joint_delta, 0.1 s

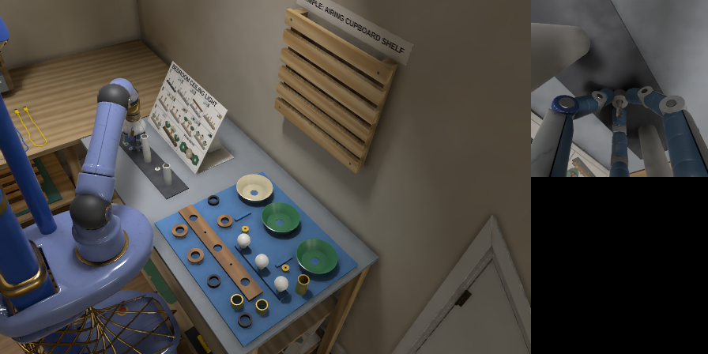R joints -47 50 14 81 -14 52 -55, 367 457 23, 0 0 -100, -51 86 0, 15, tips 0 -16 146, 14 8 146, -13 7 146. Torso joints 516. Base. Camera -52 -881 1200, 46 54 -70, 81 -58 8

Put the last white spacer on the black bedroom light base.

R500500500500500500500506t500497500i503501500m497501500
